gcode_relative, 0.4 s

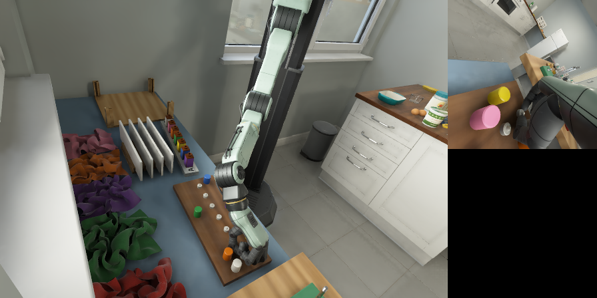R 820 167 22, 34 -3 -94, 22 97 5, 4, tips 22 38 128, 25 70 130, 8 52 86, -13 48 77. Base. Camera 1262 152 709, -79 -20 -58, -36 92 17

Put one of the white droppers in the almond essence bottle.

G91 G1 X-7.9 Y-8.6 Z44.1 A0.0 B-0.1 C-3.0 S0.8
M100 (middle) 0.1 1.2 -4.7
M100 (ring) 0.0 1.1 -3.5
